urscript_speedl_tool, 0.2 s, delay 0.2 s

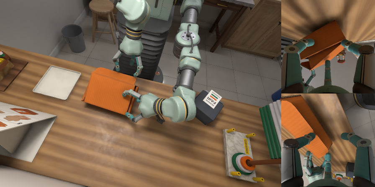R -2 496 406, -8 97 -25, 97 13 21, 78, tips 0 -47 147, 41 23 146, -41 23 146. L 16 545 253, -64 68 36, -20 30 -93, 81, tips 0 47 146, 43 -25 147, -42 -26 146. Base. Camera 633, 9 87 49, 99 -11 0

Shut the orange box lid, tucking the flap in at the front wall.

speedl(in_tool([0.000, 0.002, 0.000, 0.00, 0.00, 0.00]), a=5) # right
rq_move(115) # right
set_thumb([0.000, 0.000, 0.000]) # right
set_index([0.000, 0.000, 0.000]) # right
set_middle([0.000, 0.000, 0.000]) # right
speedl(in_tool([0.000, 0.000, 0.000, 0.00, 0.00, 0.00]), a=5) # left
rq_move(106) # left
set_thumb([0.000, 0.013, 0.004]) # left
set_index([0.000, 0.000, 0.000]) # left
set_middle([0.000, 0.000, 0.000]) # left
set_base([0.000, 0.000, 0.00])
